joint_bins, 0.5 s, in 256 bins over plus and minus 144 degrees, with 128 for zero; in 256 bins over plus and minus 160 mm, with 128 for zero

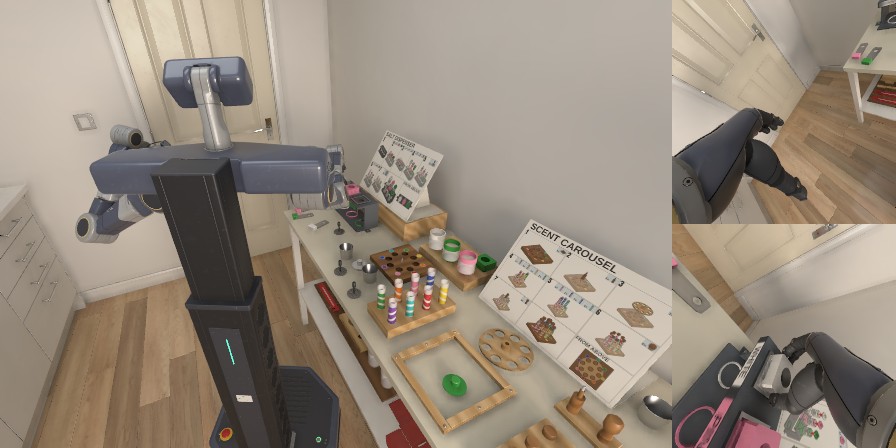R joints 7 65 -16 35 10 -54 -33, 772 -240 149, 21 -39 -90, 88 47 1, 49, tips 13 12 124, 23 76 125, 6 77 124, -10 43 56, -22 42 51. L joints -95 -66 142 121 76 -111 16, 351 369 325, 0 0 -100, -100 0 0, 96, tips 15 12 123, 21 -106 124, 4 -106 125, -13 -107 122, -28 -104 102. Torso joints 601. Base. Camera -736 -350 803, 86 8 -51, 8 -100 -4

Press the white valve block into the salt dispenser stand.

128 128 128 131 128 125 128 93 126 128 128 128 128 128 128 128 128 128 128 128 128 128 128 129 128 128 128 129 128 128 255 128 128 128 128 128 128 128 128 128 128 128 128 128 128 128 129 128 128 128
